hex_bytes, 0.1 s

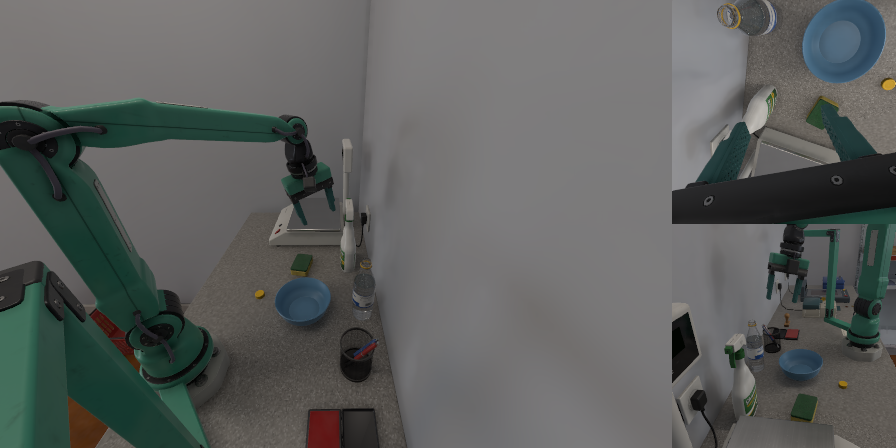R -48 285 532, 20 97 16, -86 25 -44, 75. Camera 610, 0 51 86, 100 0 0

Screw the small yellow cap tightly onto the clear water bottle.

8BC76C89788F7FAA9A51D
